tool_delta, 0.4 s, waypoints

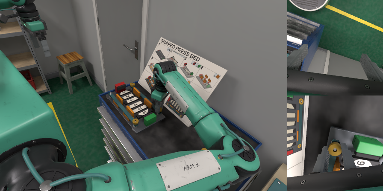R 100 538 549, 0 100 -1, -52 -1 -85, 25. L -428 318 666, 0 100 0, -73 0 69, 110. Base. Camera 593, 3 64 76, 100 -5 0

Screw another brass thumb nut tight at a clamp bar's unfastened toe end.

R501500501500500523495 L500500500500500500500 B500500500
